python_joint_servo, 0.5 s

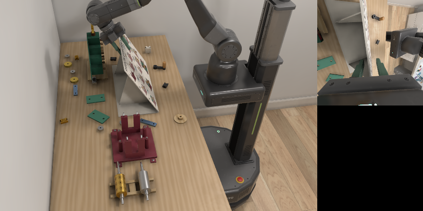R joints 6 45 66 5 99 86, 528 -91 233, -49 14 -86, -87 1 50, 36. Torso joints 487. Base. Camera 637 1260 1097, -15 -73 -67, -98 19 2
arm.servo_j([0.098, 0.788, 1.148, 0.093, 1.736, 1.509])
arm.gripper.move(0.036)
torso.move(0.487)
base.move(0.000, 0.000, 0.000)

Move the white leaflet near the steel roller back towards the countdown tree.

arm.servo_j([0.115, 0.637, 1.141, 0.091, 1.734, 1.514])
